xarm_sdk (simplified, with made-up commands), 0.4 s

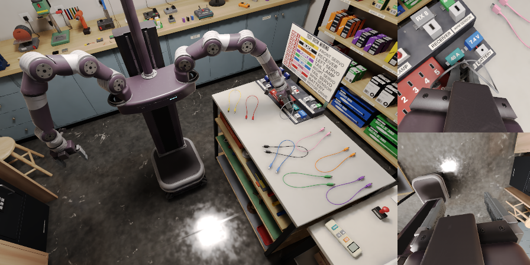R 238 -498 121, 0 0 -100, 0 -100 0, 94. L 330 722 50, 45 35 -82, 62 -78 0, 20. Base. Camera 1008 -71 978, -60 18 -78, 38 92 -8
right.set_servo_cartesian([238.4, -498.4, 121.1, -180.0, 0.1, 0.0])
right.set_gripper_position(850)
left.set_servo_cartesian([329.6, 722.1, 50.0, 179.7, -34.8, 38.8])
left.set_gripper_position(183)
base.move(0.0, 0.0, 0.0)

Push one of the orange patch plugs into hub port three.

right.set_servo_cartesian([238.6, -498.2, 121.0, -179.9, 0.1, 0.0])
left.set_servo_cartesian([326.3, 718.7, 61.6, 179.7, -34.8, 38.8])
